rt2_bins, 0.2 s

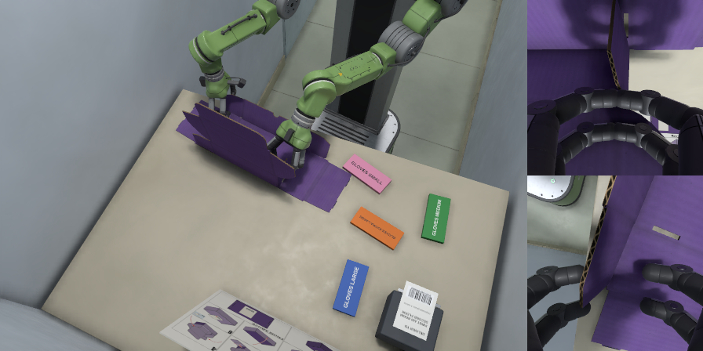R 478 -249 26, 0 7 -100, 93 38 3, 48, tips 18 -32 131, 18 32 131, -18 31 131, -18 -32 131. L 616 36 89, 69 -11 -72, 11 99 -5, 0, tips 18 6 129, 18 -4 129, -18 -5 130, -18 5 131. Base. Camera 1049 354 1080, -35 -30 -88, -54 84 -7

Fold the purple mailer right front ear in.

0 138 129 131 128 128 142 159 128 128 128 128 128 128 128 128 128 128 128 128 128 128 128 128 128 128 255 128 128 128 128 128 128 128 128 128 128 128 128 128 128 128
